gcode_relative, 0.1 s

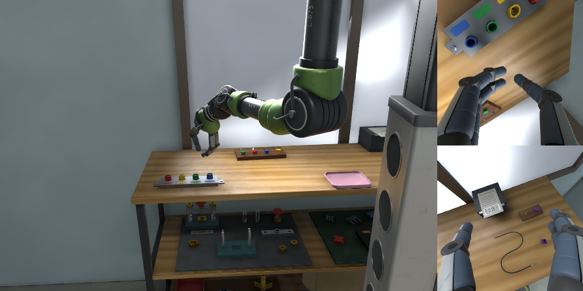R 605 -174 203, 71 -6 -71, -9 -100 0, 126, tips 0 -75 146, 12 74 147, -12 74 147. L 433 551 93, 25 24 -94, 36 88 32, 13, tips 0 15 146, 12 -15 147, -12 -14 147. Base. Camera -615 285 494, 92 18 -34, 18 -98 -3

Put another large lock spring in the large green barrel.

T2 G91 G1 X18.8 Y-14.1 Z0.8 A0.5 B-2.2 C-0.6 S12.5
